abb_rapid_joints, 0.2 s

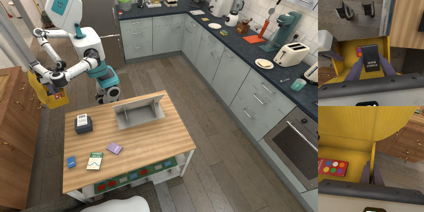R joints 102 8 -128 118 -134 71 127, 458 -39 865, 61 0 -79, 0 -100 1, 9. L joints 95 33 -95 103 -86 87 -109, 443 122 946, -1 0 -100, -4 100 0, 55. Torso joints 375. Base. Camera 181 1412 1913, -35 -55 -76, -86 51 2
T_ROB_R: MoveAbsJ [102.2,8.2,-127.7,118.4,-134.3,71.4,126.5], vmax, fine, tool0;
T_ROB_R: g_MoveTo 8.9;
T_ROB_L: MoveAbsJ [94.6,33.3,-94.7,102.7,-86.5,87.4,-108.8], vmax, fine, tool0;
T_ROB_L: g_MoveTo 55.4;
Set_torso [374.7];
Set_base [0.0,0.0,0.0];

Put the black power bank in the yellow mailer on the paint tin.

T_ROB_R: MoveAbsJ [102.0,8.4,-127.7,118.5,-134.8,71.2,126.8], vmax, fine, tool0;
T_ROB_R: g_MoveTo 0.0;
T_ROB_L: MoveAbsJ [92.5,30.3,-95.4,101.2,-88.9,85.7,-108.8], vmax, fine, tool0;
T_ROB_L: g_MoveTo 45.5;
Set_torso [376.0];
Set_base [-0.1,0.0,0.0];
